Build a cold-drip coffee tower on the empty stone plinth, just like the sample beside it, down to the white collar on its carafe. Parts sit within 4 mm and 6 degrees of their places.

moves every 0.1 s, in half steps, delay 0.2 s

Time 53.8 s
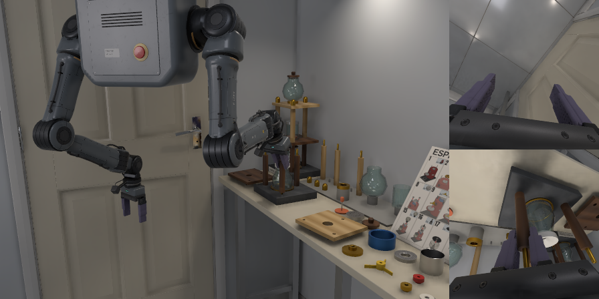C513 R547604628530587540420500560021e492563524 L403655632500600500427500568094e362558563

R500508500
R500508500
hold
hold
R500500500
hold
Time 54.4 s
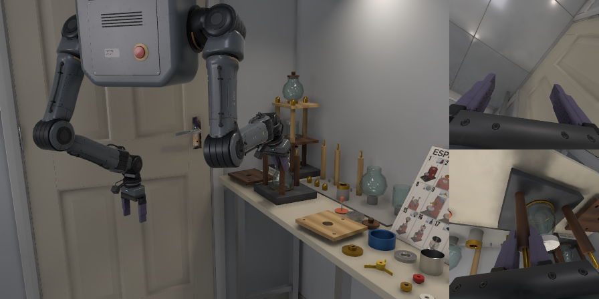C513 R547606628530586540420500560021e492563524 L403655632500600500427500568094e362558563

hold
hold
R500500500500500500513
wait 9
R498500499
hold
hold
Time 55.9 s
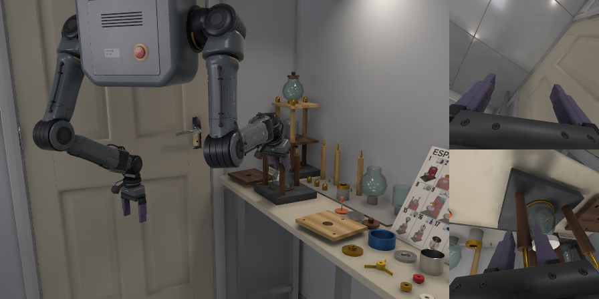C513 R547606628530586540420500560034e493563523 L403655632500600500427500568094e362558563

hold
R495484492
R487464482
R481452476501496498500
R475446476500492494500
R465450478501486487500
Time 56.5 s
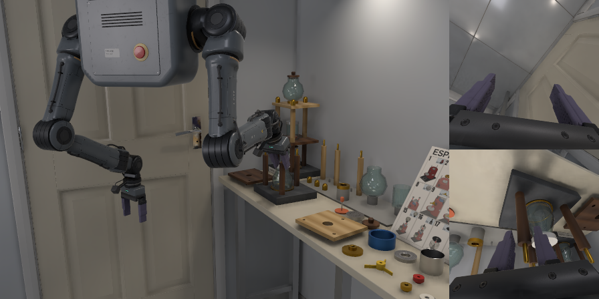C513 R545603626530586540420500560034e491562521 L403655632500600500427500568094e362558563

R456460487502478484528e625452424
R451476500504476484500e653446458
R450492509504478484500e654454505
R455502513502478484500e615478542
R456508520501478481500e553508557
